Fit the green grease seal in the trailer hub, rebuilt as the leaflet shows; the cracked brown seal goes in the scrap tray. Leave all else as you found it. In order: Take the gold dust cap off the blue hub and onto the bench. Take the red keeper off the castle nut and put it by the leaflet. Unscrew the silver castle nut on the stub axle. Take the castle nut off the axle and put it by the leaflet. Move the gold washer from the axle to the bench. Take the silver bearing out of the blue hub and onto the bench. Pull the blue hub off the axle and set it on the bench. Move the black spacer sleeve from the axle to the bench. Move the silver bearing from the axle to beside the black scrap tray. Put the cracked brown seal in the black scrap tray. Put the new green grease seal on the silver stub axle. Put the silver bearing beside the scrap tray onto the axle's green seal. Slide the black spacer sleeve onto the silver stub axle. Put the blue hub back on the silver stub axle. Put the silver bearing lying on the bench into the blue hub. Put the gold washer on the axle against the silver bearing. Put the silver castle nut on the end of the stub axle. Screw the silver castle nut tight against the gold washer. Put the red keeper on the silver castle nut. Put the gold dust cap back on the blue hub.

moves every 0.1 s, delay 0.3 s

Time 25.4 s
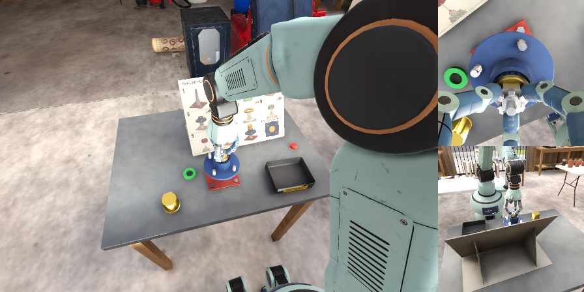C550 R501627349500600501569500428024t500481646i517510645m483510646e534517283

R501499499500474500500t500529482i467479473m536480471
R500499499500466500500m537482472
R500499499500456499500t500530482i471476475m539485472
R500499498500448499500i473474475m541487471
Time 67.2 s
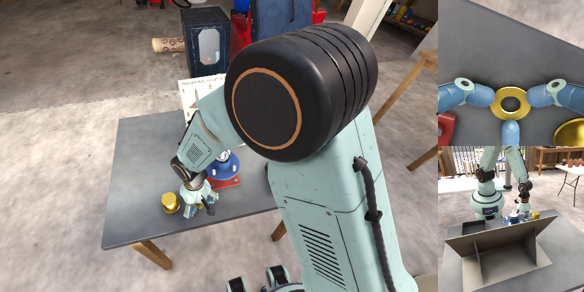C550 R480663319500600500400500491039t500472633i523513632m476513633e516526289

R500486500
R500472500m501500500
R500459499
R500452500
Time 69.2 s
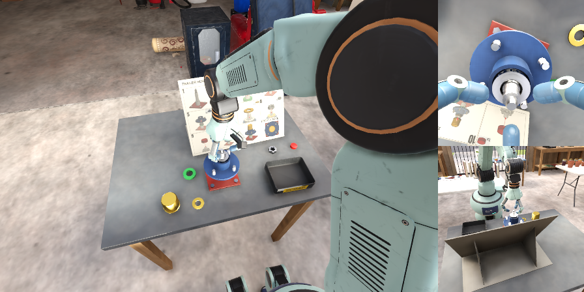C550 R501630349500600499400500491048t500468633i528516632m472516633e533519285

R500501500t500499500i498498499m502499499
Rt500504498i492495496m507496496
Rt500508496i487492492m512493492
R500501500t500510496i486492492m513492492
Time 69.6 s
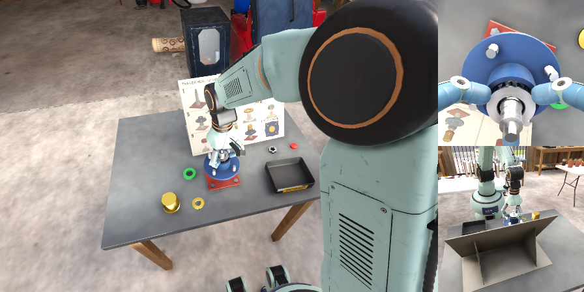C550 R501634349500600500400500491044t500469633i526515633m475514632e533519287

Rm513493493
Rm512493494
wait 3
R500495500
R500488500
R500476500
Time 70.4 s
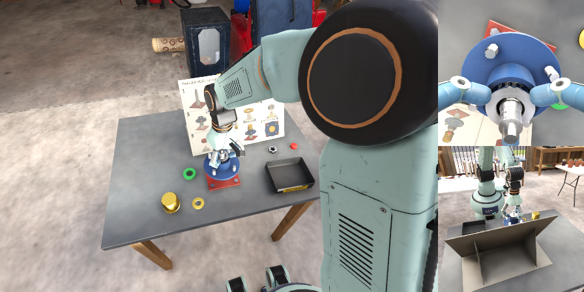C550 R501634349500600500400500491041t500470632i525514631m476514631e532520287

R498467498
R485469491
R471477483
R459490477t500509496i488492494m513494495
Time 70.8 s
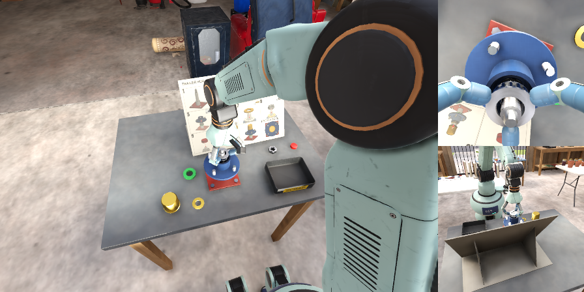C550 R501627349500600500400500491041t500470632i525514631m476513631e534517282

R454502474
R452507473
R452508473
R453508473
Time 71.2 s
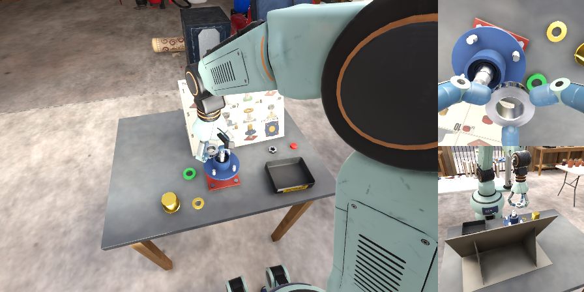C550 R487620341501600500400501491041t500470632i525514632m476513632e531516279

R453508473
R452507472
R452507472
R453507473
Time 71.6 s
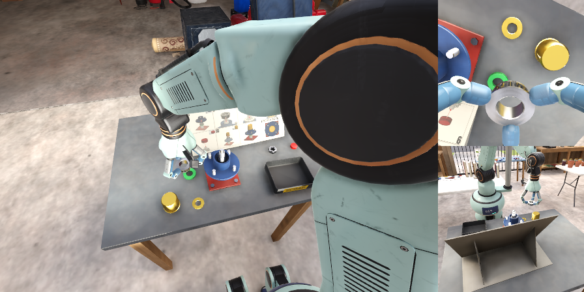C550 R464623328501600500400501491041t500470632i525514632m476514632e522518279

R452508473
R452508473
R453509474
R457516476
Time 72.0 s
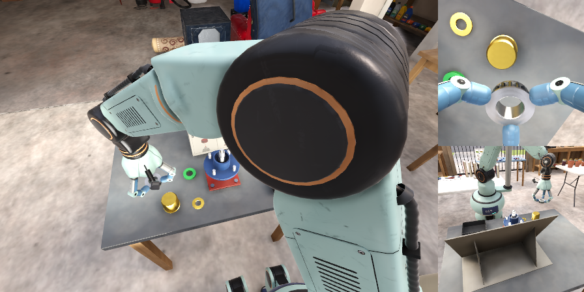C550 R446626317501600500400501491041t500470632i525514632m476514632e510523278

R463526479
R477539487
R491548495
R498545500
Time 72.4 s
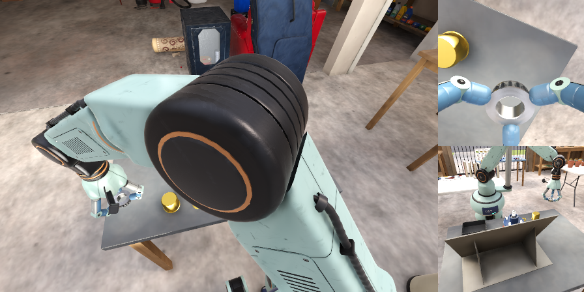C550 R424634305501600500400501491041t500470632i525514632m476514632e496532277

R500534501
R501519500
hold
R501500500
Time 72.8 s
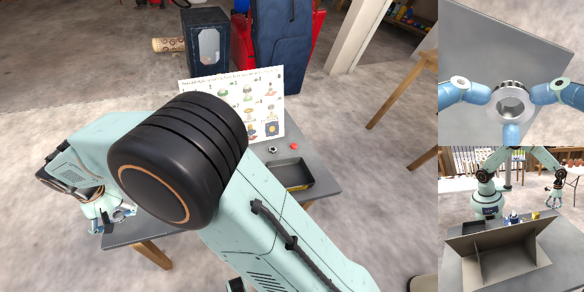C550 R422651303501600500400501491041t500470632i525514632m476514632e489540279

hold
R500501501i488493494m512493493
R500508500
R500516500
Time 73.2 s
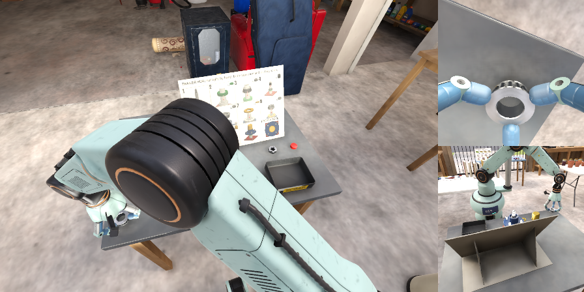C550 R422654303500600500400500491041t500470632i525514632m476514632e489540280

R500516500
R500513501t500507497i491494496m509494495
R500508500t500502499i497498499m503498499
R500503500t500499500i501500500m499501500
